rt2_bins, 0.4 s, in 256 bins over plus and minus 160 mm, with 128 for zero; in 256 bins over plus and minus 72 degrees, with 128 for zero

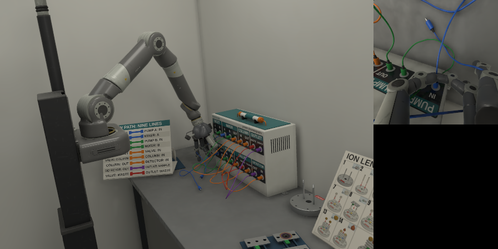R 615 117 84, 21 -27 -94, -11 95 -30, 0, tips 0 -8 160, 30 94 177, 0 9 162, -30 84 181. Base. Camera -118 -1414 689, 36 90 -25, 91 -39 -11

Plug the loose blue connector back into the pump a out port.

0 118 128 127 128 128 128 255 128 128 130 128 129 127 128 129 130 128 128 128 128 128 128
